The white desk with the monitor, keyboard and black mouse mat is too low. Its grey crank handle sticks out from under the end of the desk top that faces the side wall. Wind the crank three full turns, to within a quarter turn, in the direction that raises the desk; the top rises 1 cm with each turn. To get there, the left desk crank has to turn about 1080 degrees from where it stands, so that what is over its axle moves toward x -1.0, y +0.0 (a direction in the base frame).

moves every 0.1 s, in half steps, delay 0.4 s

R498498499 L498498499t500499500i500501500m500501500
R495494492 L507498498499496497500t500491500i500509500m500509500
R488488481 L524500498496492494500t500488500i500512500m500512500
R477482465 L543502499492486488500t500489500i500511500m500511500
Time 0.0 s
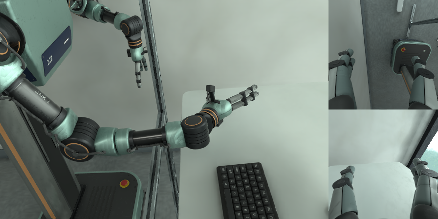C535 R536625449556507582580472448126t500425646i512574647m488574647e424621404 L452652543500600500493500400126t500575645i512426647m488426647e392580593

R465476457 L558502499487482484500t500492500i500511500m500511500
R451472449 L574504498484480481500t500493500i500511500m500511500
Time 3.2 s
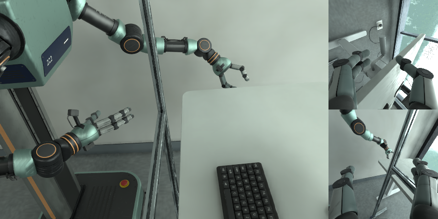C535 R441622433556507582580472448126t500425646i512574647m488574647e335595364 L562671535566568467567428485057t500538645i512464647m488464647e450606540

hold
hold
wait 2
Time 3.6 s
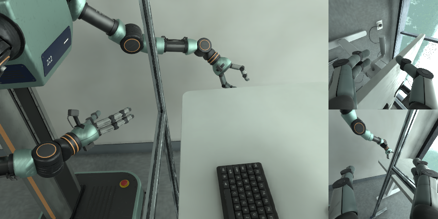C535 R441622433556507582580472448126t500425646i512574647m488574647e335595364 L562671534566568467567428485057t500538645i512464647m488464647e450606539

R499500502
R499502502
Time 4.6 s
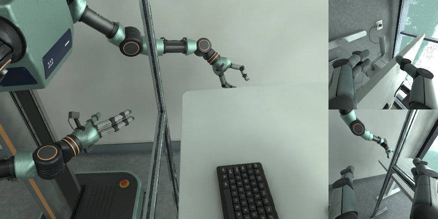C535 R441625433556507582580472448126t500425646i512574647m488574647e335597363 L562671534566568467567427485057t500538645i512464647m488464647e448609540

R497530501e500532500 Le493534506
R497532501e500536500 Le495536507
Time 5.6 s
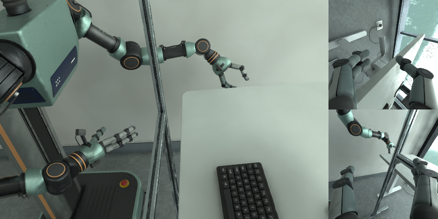C535 R441641433556507582580472448126t500425646i512574647m488574647e335613363 L562671534566568467567428485057t500538645i512464647m488464647e444627544

R498548499e500548506 Le503536508
R498548499e500548506 Le503536508
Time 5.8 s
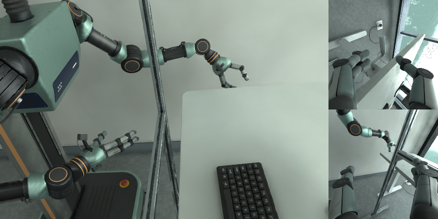C535 R441646433556507582580472448126t500425646i512574647m488574647e335618363 L562671534566568467567428485057t500538645i512464647m488464647e444631544

R497542501e501544503 Le506534507
R498540499e500544500 Le506534507
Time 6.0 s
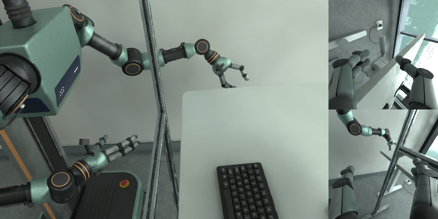C535 R441650433556507582580472447126t500425646i512574647m488574647e335622364 L561671534566568467567428485057t500538645i512464647m488464647e444635545

R500540500e500542500 Le506534507
R498542499e502544501 Le506534507
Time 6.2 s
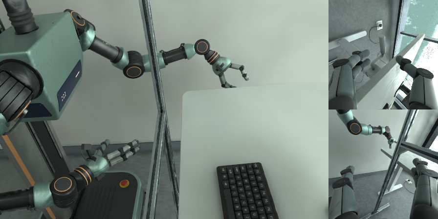C535 R441656433556507582580472447126t500425646i512574647m488574647e335627365 L561671534566568467567428485057t500538645i512464647m488464647e444639546

R498540499e500544500 Le509532505
R498542499e500544500 Le509532505
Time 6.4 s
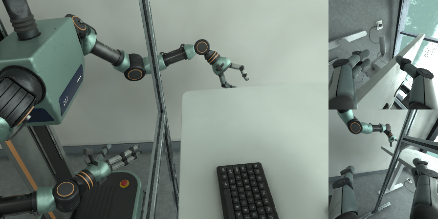C535 R441660433556507582580472448126t500425646i512574647m488574647e335632365 L561671534565568467567428485057t500538645i512464647m488464647e445643547

R500540500e500542500 Le509530505
R498538499e501542498 Le509530505
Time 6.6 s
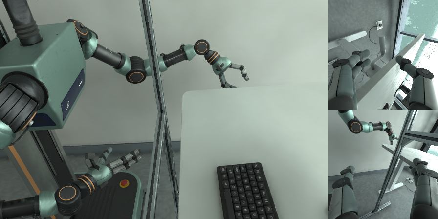C535 R441665433556507582580472448126t500425646i512574647m488574647e335637365 L561671534566568467567427485057t500538645i512464647m488464647e446647547

R498540499e501542498 Le509532504
R498540499e501542498 Le511530504
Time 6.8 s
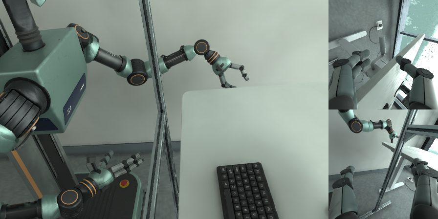C535 R441669433556507582580472448126t500425646i512574647m488574647e335641365 L561671535566568467567428485057t500538645i512464647m488464647e446650548

R500540500e500544500 Le511530504
R500536500e501542496 Le511530504
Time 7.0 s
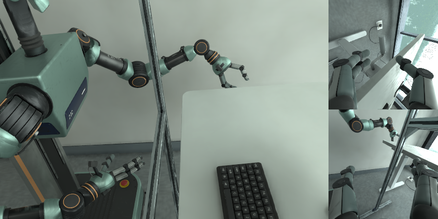C535 R441674433556507582580472448126t500425646i512574647m488574647e335645365 L562670534566568467567427485057t500538645i512464647m488464647e447653548

R498534499e500538494 Le512528502
R498534499e501536492 Le512528502
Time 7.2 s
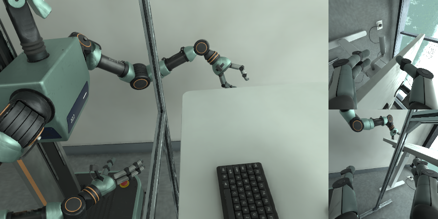C535 R441678433556507582580472448126t500425646i512574647m488574647e335650365 L561671534566568467567427485057t500538645i512464647m488464647e448657549

R497530501e501536492 Le512526502
R497526501e501532496 L498498499e510522502
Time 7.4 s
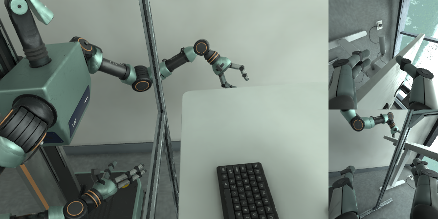C535 R441682433556507582580472448126t500425646i512574647m488574647e335654365 L561671534566568467567428485057t500538645i512464647m488464647e449660549

R498526499e501528498 Le508518501
R500522500e502524501 Le506514500
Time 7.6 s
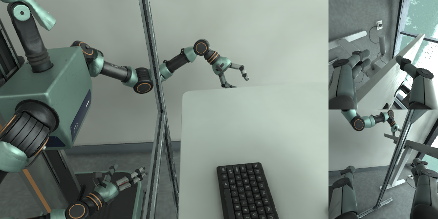C535 R441687433556507582580472448126t500425646i512574647m488574647e335660364 L562671534566568467567427485057t500538645i512464647m488464647e451664550

R500520500e501522503 Le506512500
R498516499e500518500 Le506510500
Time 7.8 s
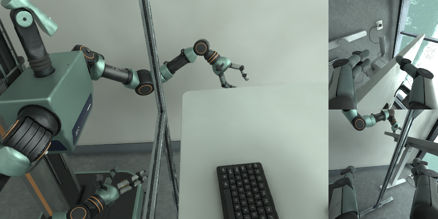C535 R441690433556507582580472448126t500425646i512574647m488574647e335662363 L562670534566568467567427485057t500538645i512464647m488464647e452666550

R498514499e500514500 L500500500
R498510499e500512500
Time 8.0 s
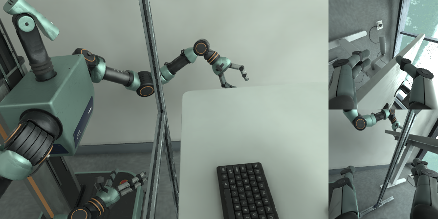C535 R441692433556507582580472448126t500425646i512574647m488574647e335665363 L561671534566568467567427485057t500538645i512464647m488464647e453668550

R500506500e502510501
R498504499
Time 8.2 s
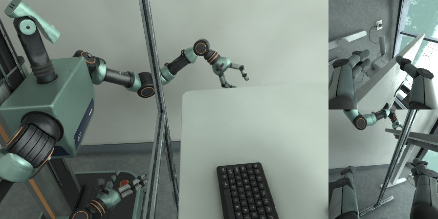C535 R441695433556507582580472448126t500425646i512574647m488574647e335667363 L561671534566568467567427485057t500538645i512464647m488464647e453669550

hold
hold
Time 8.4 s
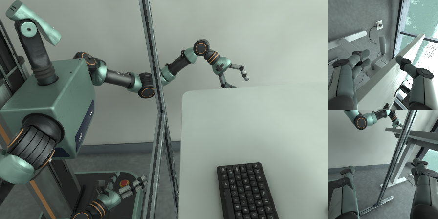C535 R441696433556507582580472448126t500425646i512574647m488574647e335668363 L561671534566568467567428485057t500538645i512464647m488464647e454670550

hold
L511514493498500499500t500495500i500505500m500505500
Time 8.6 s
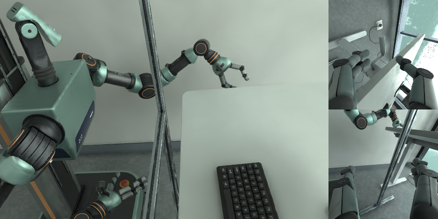C535 R441697433556507582580472448126t500425646i512574647m488574647e335670363 L562671534566568467567427485057t500538645i512464647m488464647e454670550

L526528488496498499500
L538542484496496499500t500495500i500505500m500505500
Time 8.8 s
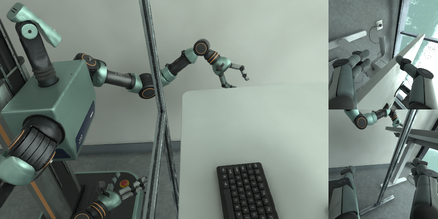C535 R441697433556507582580472448126t500425646i512574647m488574647e335669363 L562671534566568467567427485057t500538645i512464647m488464647e454670550

L544546485496494499500t500495500i500505500m500505500
L549550484494494498500t500495500i500505500m500505500
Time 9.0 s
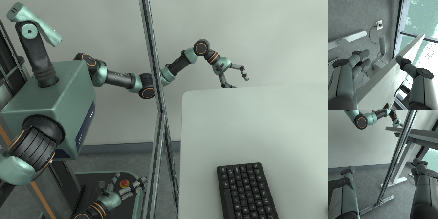C535 R441697433556507582580472448126t500425646i512574647m488574647e335669363 L562671534566568467567427485057t500538645i512464647m488464647e454670550

L550548487494494498500t500495500i500505500m500505500
L547544490496496499500t500495500i500505500m500505500
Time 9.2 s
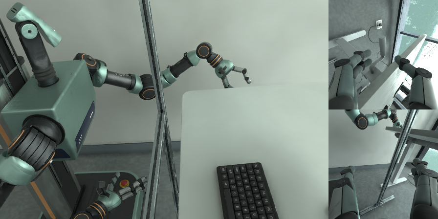C535 R441697433556507582580472448126t500425646i512574647m488574647e335669363 L565675533566567466567427487049t500534645i512467647m488467647e455671548

L541536492496496499500t500495500i500505500m500505500
L531528497496496499500t500495500i500505500m500505500
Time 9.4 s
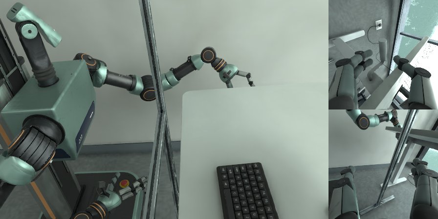C535 R441697433556507582580472448126t500425646i512574647m488574647e335669363 L570680531567566466567427489044t500531645i512470647m488470647e457670545

L522520498t500495500i500505500m500505500
L511510500t500495500i500505500m500505500
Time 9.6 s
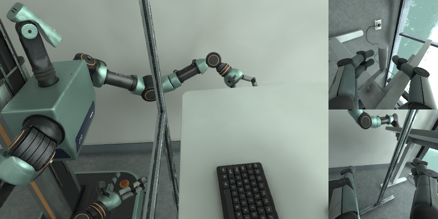C535 R441697433556507582580472448126t500425646i512574647m488574647e335669363 L576685530568565466567426492038t500528645i512473647m488473647e459669542

Lt500495500i500505500m500505500
L500498500500498500500t500495500i500505500m500505500
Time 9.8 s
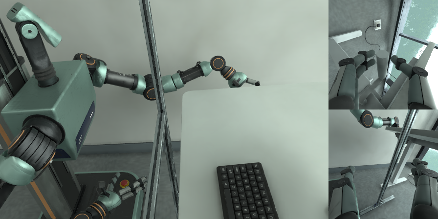C535 R441697433556507582580472448126t500425646i512574647m488574647e335669363 L580689529568565466567426494032t500525645i512476647m488476647e462666539

Lt500495500i500505500m500505500
Lt500495500i500505500m500505500
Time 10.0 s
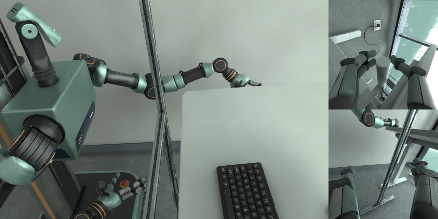C535 R441697433556507582580472448126t500425646i512574647m488574647e335669363 L582691529568564466567426494026t500522645i512478647m488478647e464664538

Lt500495500i500505500m500505500
Lt500495500i500506500m500506500
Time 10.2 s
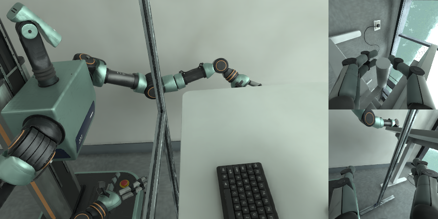C535 R441697433556507582580472448126t500425646i512574647m488574647e335669363 L582692529569564466567426495021t500519645i512481647m488481647e464664538

Lt500494498i500505498m500505498
Lt500498500i500503500m500503500
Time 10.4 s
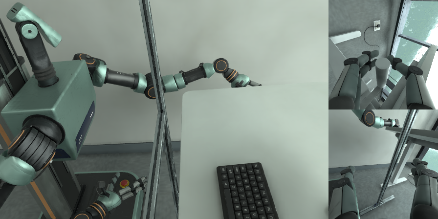C535 R441697433556507582580472448126t500425646i512574647m488574647e335669363 L583692529569564466567426495015t500516645i512484647m488484647e464664538

Lt500495498i500505498m500505498
L500492500t500501501i500499501m500499501
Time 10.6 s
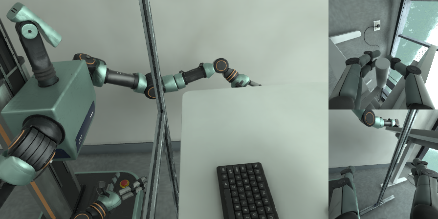C535 R441697433556507582580472448126t500425646i512574647m488574647e335669363 L583692529569564466567426495009t500513645i512487647m488487647e464664538

L511466500i500499501m500499501
L520438499501502498500i500498501m500498501
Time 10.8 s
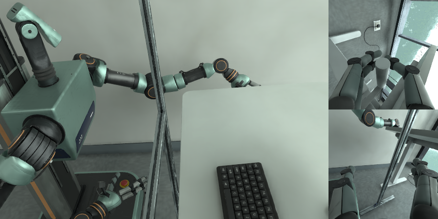C535 R441697433556507582580472448126t500425646i512574647m488574647e335669363 L582692529569564466567426495002t500510644i512490646m488490646e464664538

L509424499504506495500
L492414499509508493500
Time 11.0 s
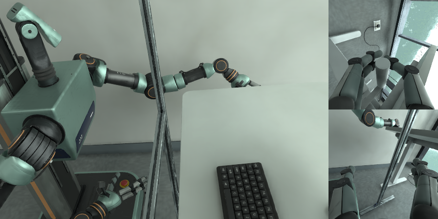C535 R441697433556507582580472448126t500425646i512574647m488574647e335669363 L582692529569564466567426495000t500508644i512492646m488492646e464664538

L476394502512510492500i500506498m500510497
L464404504513510501500i500509497m500512496
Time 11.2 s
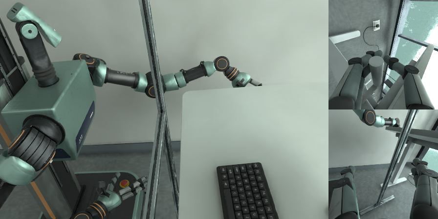C535 R441697433556507582580472448126t500425646i512574647m488574647e335669363 L584688529569564466567426495003t500510645i512491647m488489647e465662538

L475454503509506516500i500512497m500515496
L489506502504502529500i500515496m500516495
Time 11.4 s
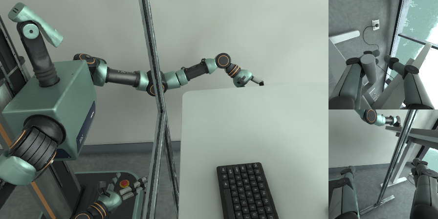C535 R441698433556507582580472448126t500425646i512574647m488574647e335670363 L585685529568564465566425492010t500510645i512484648m488481649e467660537

L480538501503498537500i500516496m500517495
L465556502501498541500i500513496m500514495
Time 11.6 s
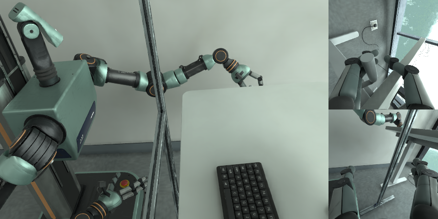C535 R441697433556507582580472448126t500425646i512574647m488574647e335669363 L582678529569564466564424487012t500510645i512482649m488481649e466661538

L458550503501498541500i500504499m500505499
L458522503502498539500i500496501m500496502
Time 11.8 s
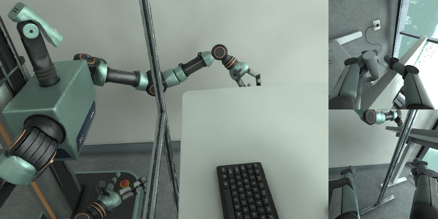C535 R441697433556507582580472448126t500425646i512574647m488574647e335669363 L580677529564569466569429484010t500510645i512483648m488483648e466660539

R500498500 L447484504506506528500i500494502m500493503
L432466504508514514500
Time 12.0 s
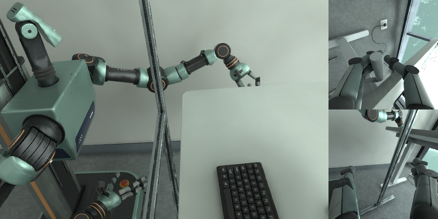C535 R441697433556507582580472448126t500425646i512574647m488574647e335669363 L577681529555577467577438485000t500510645i512494645m488495645e468655538

L419472504505514498500t500486496i500497501m500496501
L411496503503510486500t500479494
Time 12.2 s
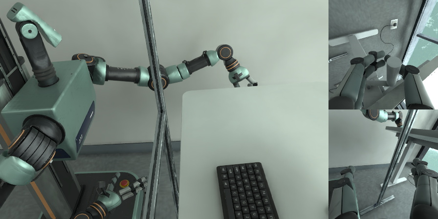C535 R441697433556507582580472448126t500425646i512574647m488574647e335669363 L573686530544584467585450485000t500513646i512497645m488498644e470653537

L409528502504510484500t500474493
L421562504501506481500t500472492
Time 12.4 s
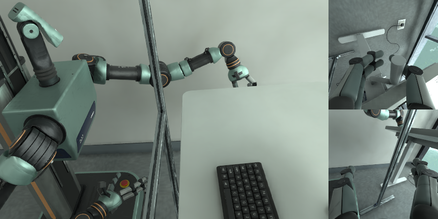C535 R442698433556507582580472448126t500425646i512574647m488574647e335669363 L569684530535588468589458482015t500525649i512493646m488493646e472649536

L441586503498502478500t500476493
L467614502496496483500t500481494
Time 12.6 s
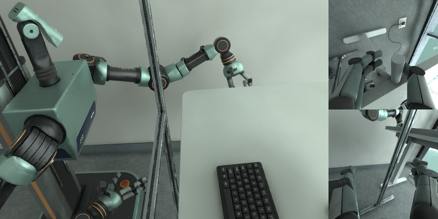C535 R441697433556507582580472448126t500425646i512574647m488574647e335669363 L563680531536588468587456478020t500528649i512491646m488491647e469654538

L497630501493492489500t500486496
L522624500489488494500
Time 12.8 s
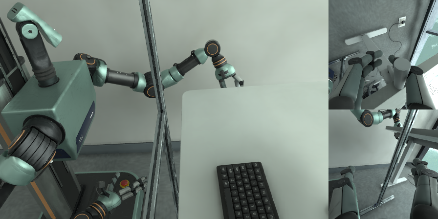C535 R441697433556507582580472448126t500425646i512574647m488574647e335669363 L555683531540586469584452475010t500518646i512491646m488491647e462665542

L537608499487484495500t500496499
R499498502 L559590497485482494500t500500501
